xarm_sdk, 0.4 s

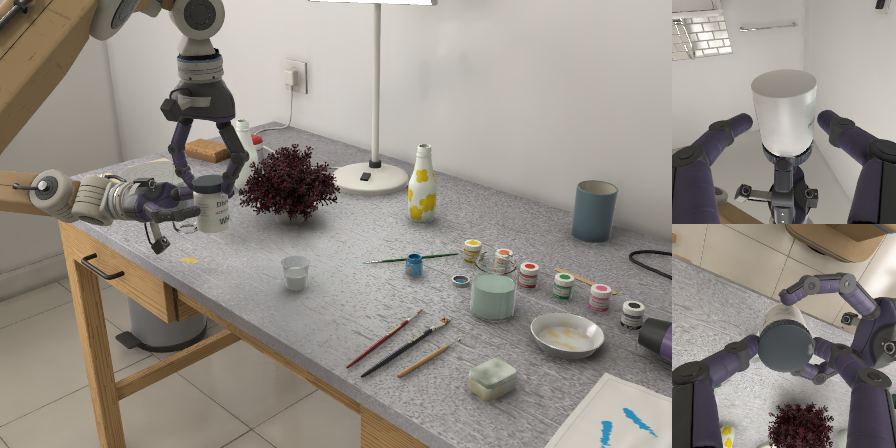R 464 -133 217, 0 0 -100, -36 93 0, 40, tips 0 -27 145, 0 30 146. L 462 -128 184, 26 -95 19, 96 27 1, 57, tips 0 38 146, 0 -36 146. Camera -81 -949 589, 63 65 -42, 71 -70 -1
right.set_servo_cartesian([464.5, -133.2, 216.6, 179.8, -0.2, -158.9])
right.set_gripper_position(272)
right.move_thumb(0.0, -27.4, 145.4)
right.move_index(0.0, 29.6, 146.3)
left.set_servo_cartesian([461.8, -128.2, 184.5, 1.9, 79.1, -72.5])
left.set_gripper_position(387)
left.move_thumb(0.0, 38.0, 145.8)
left.move_index(0.0, -36.0, 146.3)

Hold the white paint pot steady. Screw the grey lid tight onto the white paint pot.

right.set_servo_cartesian([464.2, -133.3, 216.5, 180.3, -0.2, -149.9])
right.set_gripper_position(174)
right.move_thumb(0.0, -2.2, 136.3)
right.move_index(0.0, -9.3, 129.4)
left.set_servo_cartesian([461.6, -123.3, 184.7, 2.0, 79.0, -72.4])
left.move_thumb(0.0, 37.0, 145.8)
left.move_index(0.0, -35.8, 145.9)
